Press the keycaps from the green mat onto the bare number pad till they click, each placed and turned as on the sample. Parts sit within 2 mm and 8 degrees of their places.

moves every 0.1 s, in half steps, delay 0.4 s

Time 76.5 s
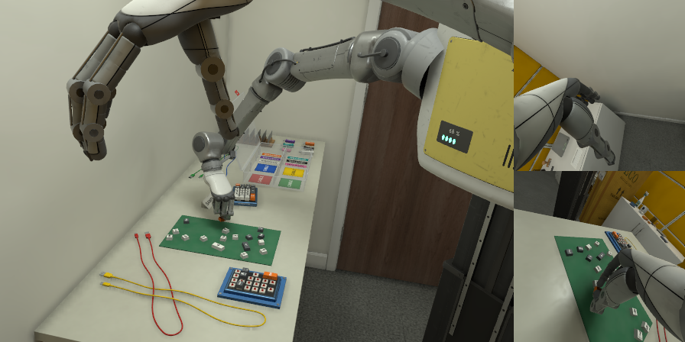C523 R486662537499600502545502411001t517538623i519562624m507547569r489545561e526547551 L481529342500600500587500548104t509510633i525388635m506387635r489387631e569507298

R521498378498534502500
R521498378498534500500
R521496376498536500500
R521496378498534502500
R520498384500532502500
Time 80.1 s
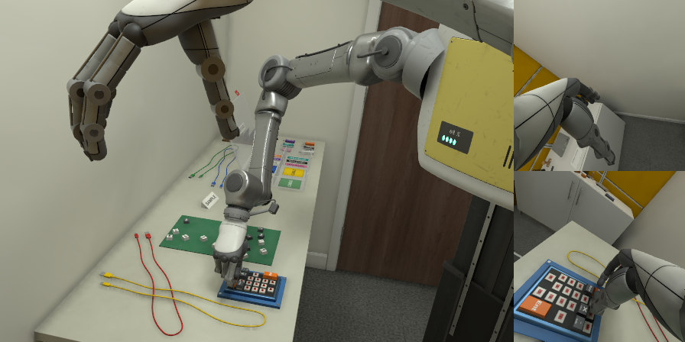C523 R497664463504600499471500404005t517535623i518565624m507548569r489546562e522553546 L481529342500600500587500548104t509510633i525388635m506387635r489387631e569507298

R500514500m500500502r500500502
R500522498
R500522498
R502524498
hold
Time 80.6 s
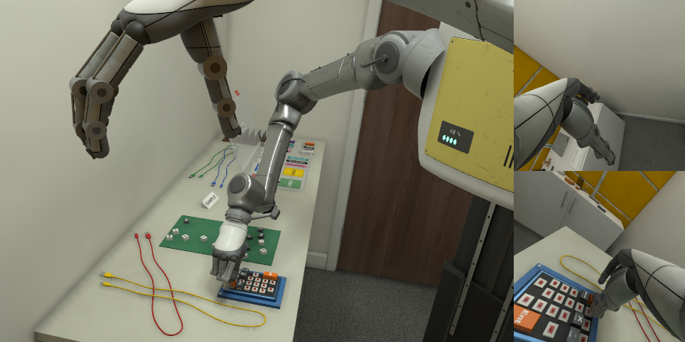C523 R495664460496599487471486405010t517532622i518570624m507547579r489543570e535564550 L482529342500600500587500548104t509510633i525388635m506387635r489387631e569507298

R502522498t499498503
hold
Rt499497504
R503518496500500500500t499493505i500503499
R501498490510498497500t498492506
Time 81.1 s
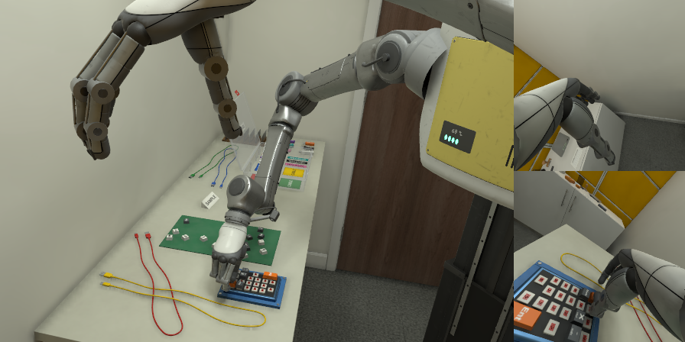C523 R495665460496599487471487405009t517534619i518570624m507546580r489544571e534565549 L482529342500600500588500548104t509510633i525388635m506387635r489387631e569507298

R502476488523498493500t498491506
R495468505523504493500t498491505
R490468527512512498500t500497501
R484480554502522498500t501502498
R472490581500530500500t501504497
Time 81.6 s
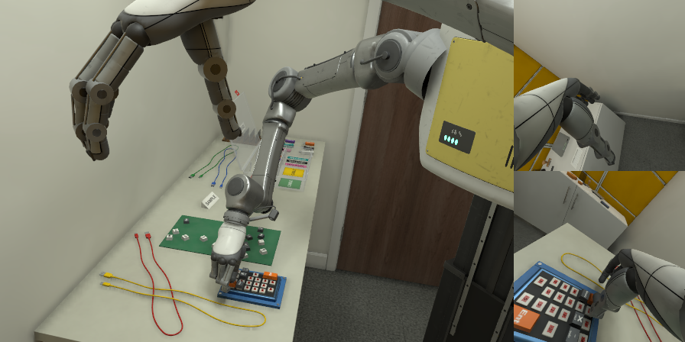C523 R495665460498600491471491405011t517532621i518572623m507547580r489544571e529562548 L482529342500600500587500548104t509510633i525388635m506387635r489387631e569507298

R460496599500538502500t501503498
R455500603500542502500
R451500604500542500500
R451500604500542500500
R453498606502544502500
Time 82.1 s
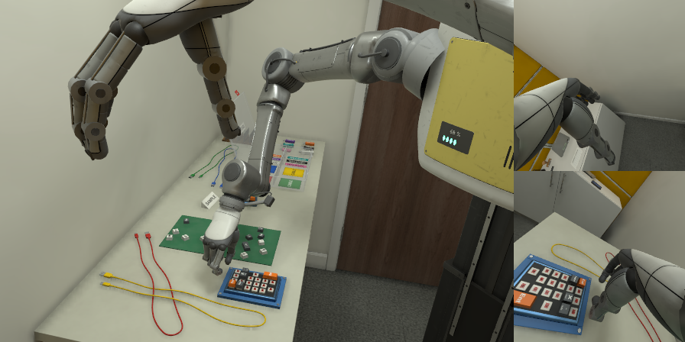C523 R489659472501600502455502411016t516527623i518573623m507547580r489544571e525549550 L482529342500600500588500548104t509510633i525388635m506387635r489387631e569507298

R455498607502544502500
R455500607502544502500
R453502606500544502500
R451508604500544502500
R451516604502544502500
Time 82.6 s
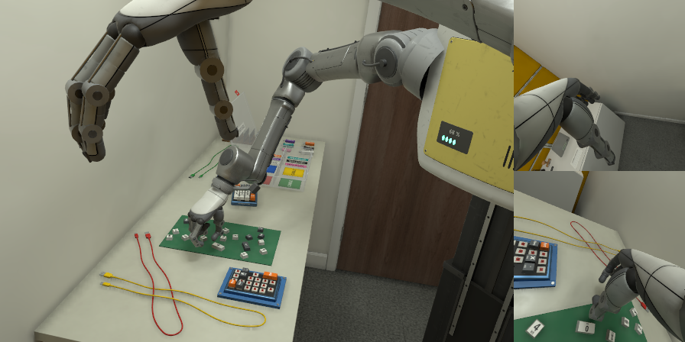C523 R476660500502600501425502434016t516528623i518573623m507547580r489544571e539549558 L481529341500600500587500548104t509510633i525388635m506387635r489387631e569507298

R456520601502542500500
R458520597502540500500
R465520576502532502500
R477520549502522502500
R488514525
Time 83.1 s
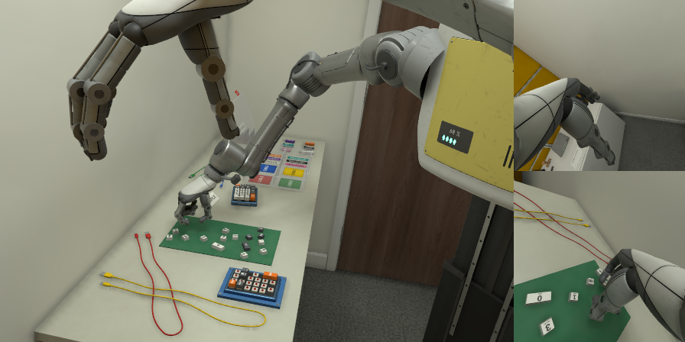C523 R465662525502600500406502465016t516528623i518573623m507547580r489544571e546552560 L481529342500600500588500548104t509510633i525388635m506387635r489387631e569507298

R497508506502504500500
hold
hold
hold
R502506500t500501500
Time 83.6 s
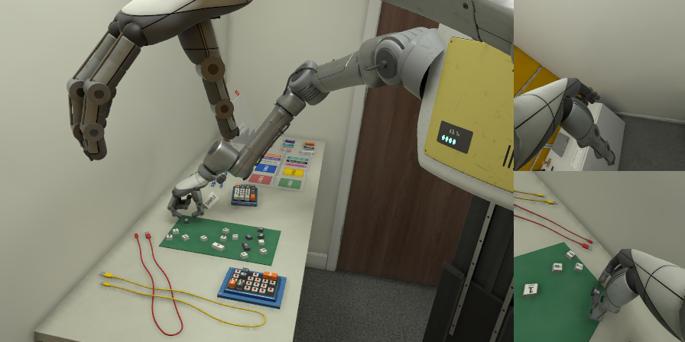C523 R456667543502600499401502488016t516528623i518573623m507547580r489544571e545558558 L481529342500600500588500548104t509510633i525388635m506387635r489387631e569507298

R502514500500498500500t501505500i500496501
R502512498
R502506498t501505500i500495500
Rt501506500i501494500
Rt501506500i501494500
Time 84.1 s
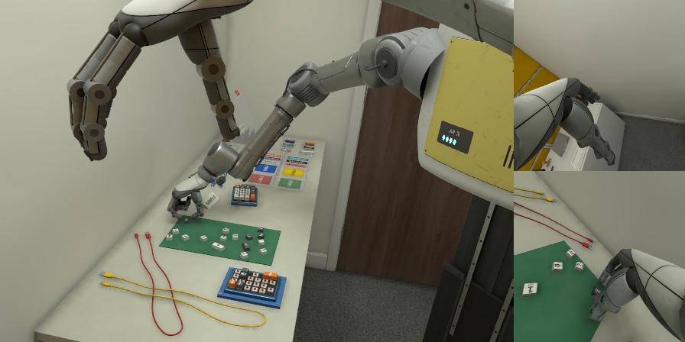C523 R456668543502600500401502489015t516528623i518573623m507547580r489544571e545559557 L481529342500600500587500548104t509510633i525388635m506387635r489387631e569507298

Rt501506500i501495500
Rt501506500i501494500
Rt500502499i500498499
Rt500504498i500495497m500500498r500500499
Rt501505497m500500497r500500497
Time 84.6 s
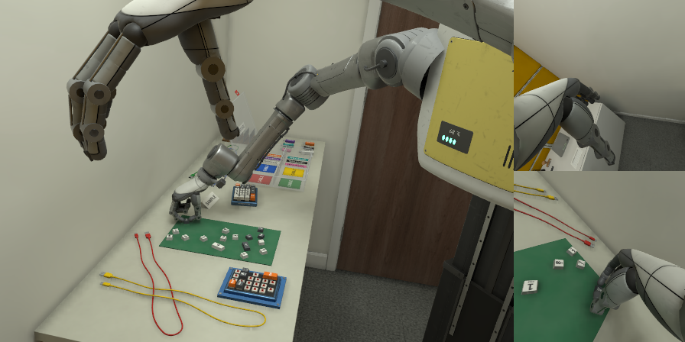C523 R456670543502600500401502488003t517537623i519566624m507547580r489544571e544561557 L481529342500600500588500548104t509510633i525388635m506387635r489387631e569507298

Rt501506498i501494497m500500496
Rt501507498m500500496r500500497
Rt501508498i501493498m500500497r500500497
R502498498t501508497i501493497m500500497r500500497
R502494498t501508497m500500497r500501497
R502486498
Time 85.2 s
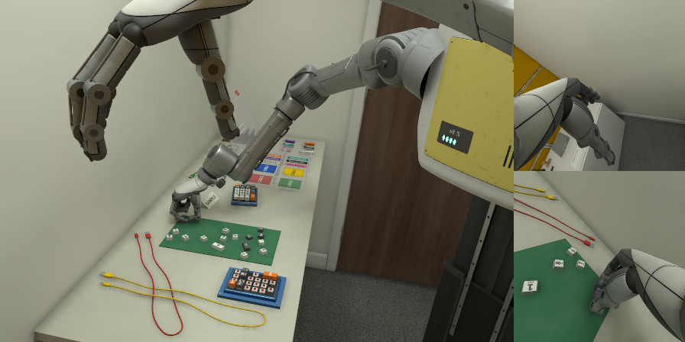C523 R456670543502600500401502488001t518538622i519564624m507547577r489544569e544561557 L481529342500600500587500548104t509510633i525388635m506387635r489387631e569507298

R504476499t501508497m500500497r500501497
R510466487500502502500
R520460471500504502500t501508497m500500497r500501497
R538460445500508500500
R553466423500512500500t501508497m500501498r500501498e516474514
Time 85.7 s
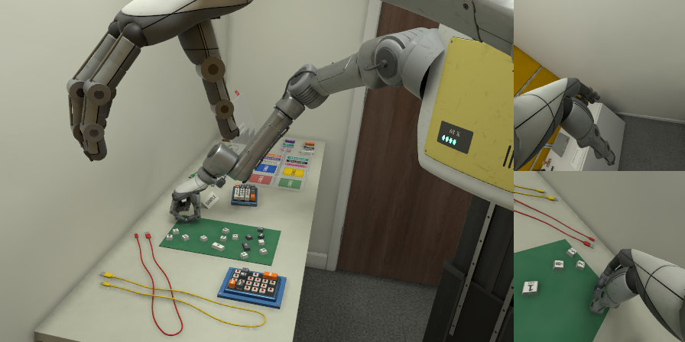C523 R456670543502600500401502488001t518538623i519564624m507547573r489544565e544560557 L481529342500600500587500548104t509510633i525388635m506387635r489387631e569507298

R563480410500516500500
R566492404500516500500
R566500402500516498500
R564498402500516500500e511538491
R567498400500516500500e510548485
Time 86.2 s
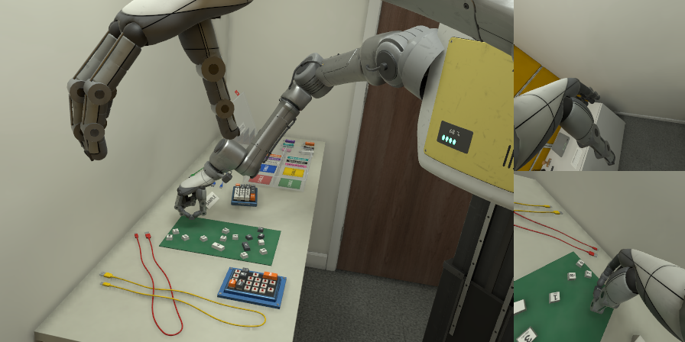C523 R463660532502600500400502494001t518538623i519564624m507547569r489546561e549552561 L481529342500600500587500548104t509510633i525388635m506387635r489387631e569507298

R567500400498516500500e513558480
R566500402498516498500e514568472
R566500402500516498500e515576466
R562498406500514500500e514580458
R559500413500514500500e515578454
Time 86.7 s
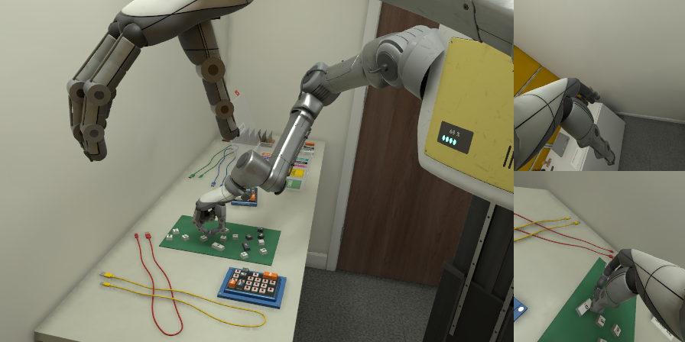C523 R480660507501600500400501509001t518538623i519564624m507548568r489546560e554560561 L481529342500600500587500548104t509510633i525388635m506387635r489387631e569507298

R545506436500510500500
R530514460500506498500
R513514482
R505508495
R502502500500500500500t500508497m500501500
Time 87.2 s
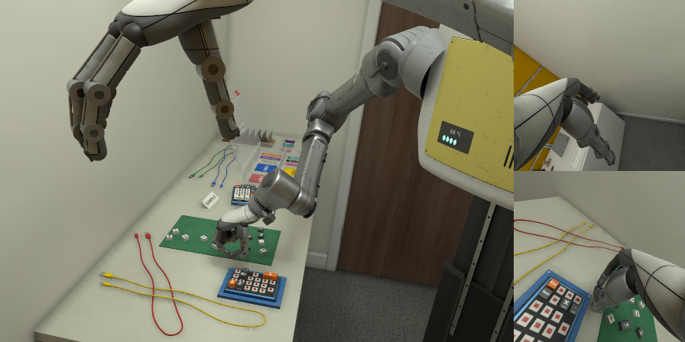C523 R496660483501600499403501523001t518538623i519564624m507548568r489546560e559579551 L481529342500600500588500548104t509510633i525388635m506387635r489387631e569507298

Rt500508497
Rt500508497
Rt500508497
R502498500500500502500t500508497
R502502500495500505500t500508497
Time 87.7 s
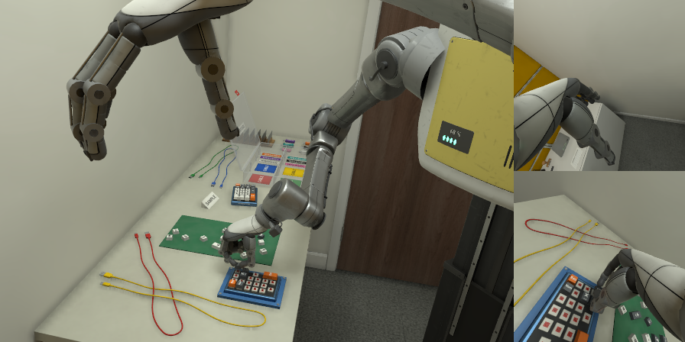C523 R499662477502600499403502526001t518538623i519564624m507548568r489546560e561585547 L481529342500600500588500548104t509510633i525388635m506387635r489387631e569507298

R504504501493502507500t500508497
R504506501493502505500t500508497
R504506501t500508497
R502506500t500508497
R502506500t500508497
Rt500508497
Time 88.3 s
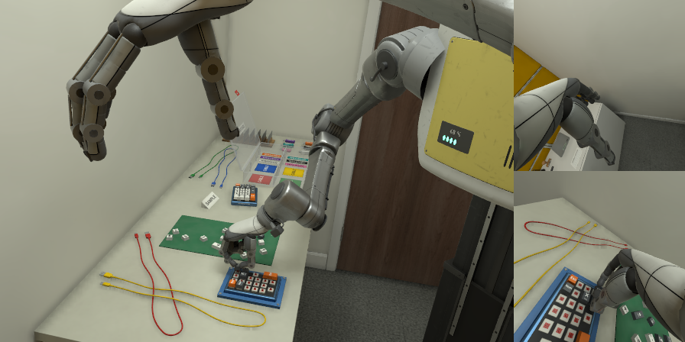C523 R499663477499600497404500526002t518538623i519564624m507549568r489546560e563585548 L481529342500600500587500548104t509510633i525388635m506387635r489387631e569507298

Rt500508497
Rt500508497
Rt500508497
R502498498t500506498i501494498
Rt500502499i500498499
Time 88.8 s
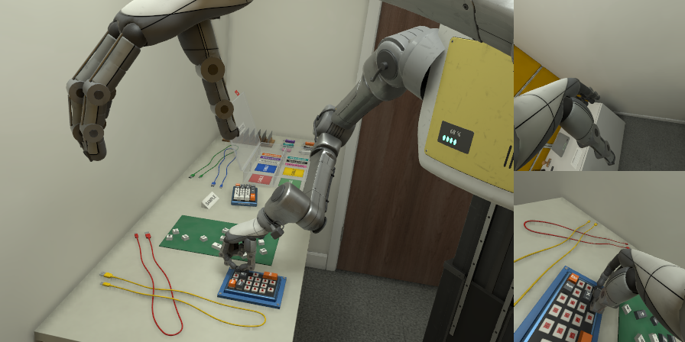C523 R499665477498600495404500527001t518538623i519564624m507549568r489546560e564586548 L481529342500600500587500548104t509510633i525388635m506387635r489387631e569507298

R502496498t500499500i500501500
hold
R502494500t500498500i500502500
R497490504t499496500i499504500m500499504r500499504
R491486507501500504500t499494500i499505500m500499506r500497507
R484488510510500514500m500500506r500497507e493504495
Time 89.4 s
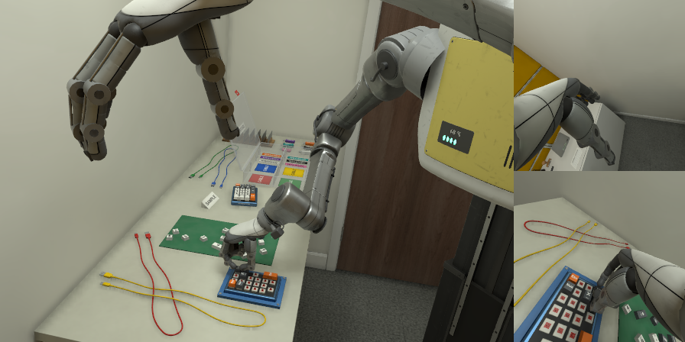C523 R499665477499600495404500527001t518538622i519564624m507549568r489546560e564586547 L481529342500600500588500548104t509510633i525388635m506387635r489387631e569507298

R482494510517500523500m500500507r500499506e498516488
R489502507514500518500m500500506r500500505
R498508502m500499504
R502514500
R502520498m500500501
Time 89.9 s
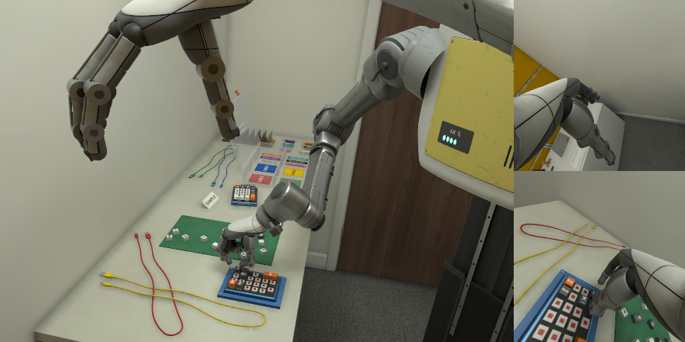C523 R497663479495600498404495527009t517533623i518569624m507548574r489543566e563586548 L481529342500600500587500548104t509510633i525388635m506387635r489387631e569507298

R502520500
R502522500
R500522500
hold
Rt499497504
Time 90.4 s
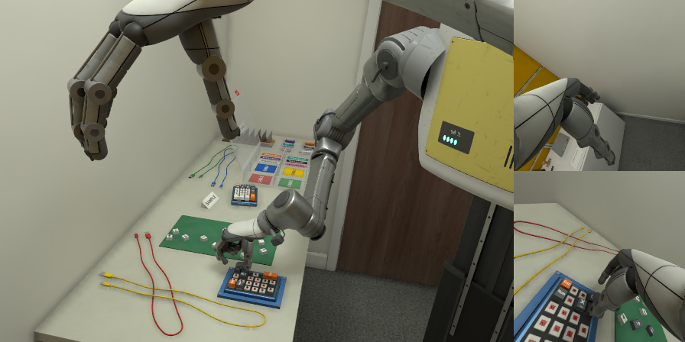C523 R495664480487599504404486526010t517532621i518570624m507547579r489543571e564588546 L481529342500600500587500548104t509510633i525388635m506387635r489387631e569507298

Rt499496504
R498514502500502500500t499493505i500503499
R496494501496502485500t498491505
R495472505494502473500t498491506e461464519
R502466514495502479500t498491504
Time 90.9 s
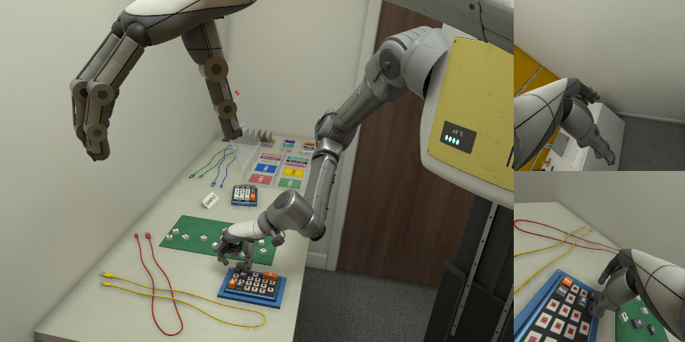C523 R496665480487599503404487526008t517534619i518570624m507547580r489543571e564588546 L482529341500600500588500548104t509510633i525388635m506387635r489387631e569507298

R516470529t500500499
R531484555500506498500t501503497
R540492578500510500500t501504497
R544498593500510500500e546442545
R545504599500510500500t500501500e546438543
